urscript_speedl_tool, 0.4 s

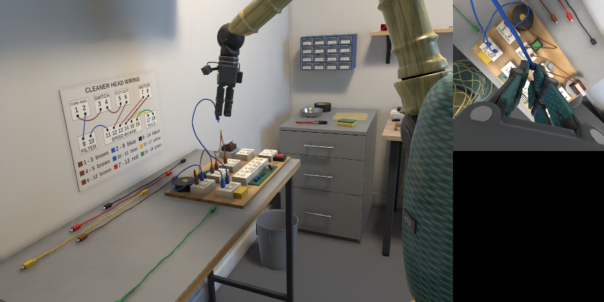R -26 252 1207, -17 98 -6, -11 4 99, 11. Camera 499, -2 31 95, 100 6 0

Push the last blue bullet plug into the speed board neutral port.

speedl(in_tool([-0.099, -0.106, 0.018, -0.11, 0.29, 0.48]), a=5)
rq_move(255)
